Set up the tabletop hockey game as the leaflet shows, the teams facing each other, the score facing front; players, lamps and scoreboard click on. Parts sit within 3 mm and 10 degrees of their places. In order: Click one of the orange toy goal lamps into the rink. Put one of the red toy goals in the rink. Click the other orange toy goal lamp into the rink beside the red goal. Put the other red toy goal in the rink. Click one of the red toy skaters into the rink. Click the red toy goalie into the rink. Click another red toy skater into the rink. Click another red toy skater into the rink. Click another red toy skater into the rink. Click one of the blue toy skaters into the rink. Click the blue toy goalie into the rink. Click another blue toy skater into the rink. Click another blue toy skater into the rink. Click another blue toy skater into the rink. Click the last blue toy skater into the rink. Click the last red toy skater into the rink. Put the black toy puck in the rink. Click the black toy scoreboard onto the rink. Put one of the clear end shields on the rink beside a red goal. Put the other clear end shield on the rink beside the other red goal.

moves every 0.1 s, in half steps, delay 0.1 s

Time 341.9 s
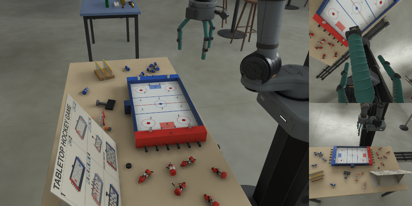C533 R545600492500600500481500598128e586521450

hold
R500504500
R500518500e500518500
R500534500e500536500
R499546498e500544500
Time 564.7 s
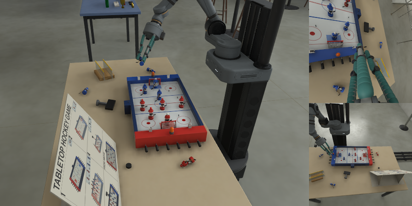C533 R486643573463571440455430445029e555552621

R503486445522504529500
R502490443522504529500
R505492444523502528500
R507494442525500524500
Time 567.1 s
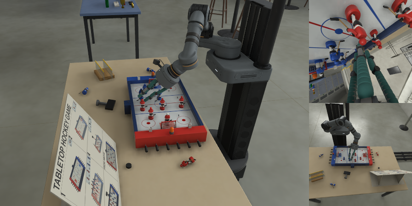C533 R489667515434573517494518402029e552577547

R500500500502500499500
hold
R500500500
hold
R497504500500506500500
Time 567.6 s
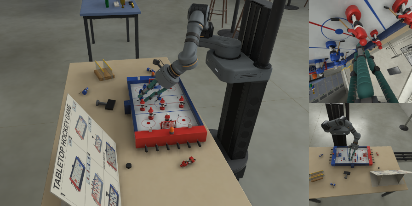C533 R489667515434574517495518402029e552577547

R496508501500514500500
R497510500502512499500
R500510500
R500508500
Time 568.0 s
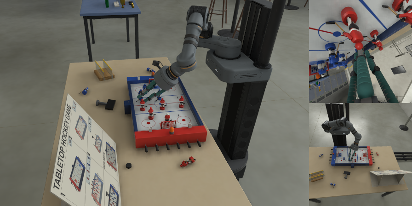C533 R488669515436574522488519403029e551579544

R500508500
R500510500
R500514500499500498500
R500514503
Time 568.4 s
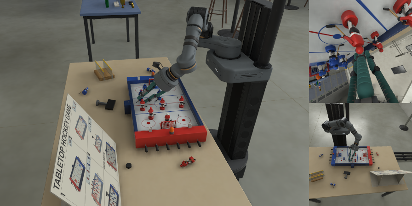C533 R489670515436574522488519402029e550580543

R498510504
R498510504
R498512504
R498514504
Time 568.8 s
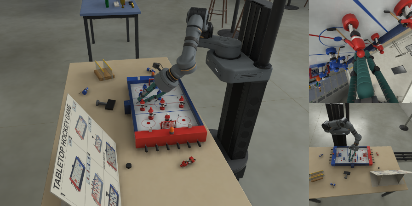C533 R489671515436574521488518402028e550580543

R498516504
R498518504
R497502500500500500500
R498502501500500497500
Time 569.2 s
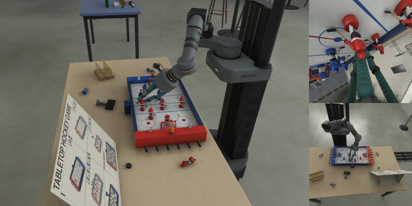C533 R489671515435573521488518402028e551581543

hold
hold
hold
hold
R500500503
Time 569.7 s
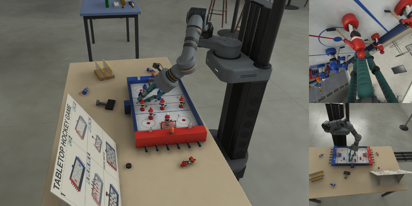C533 R488671515436574521488517402028e550580543

hold
hold
R500500503503500498511
hold
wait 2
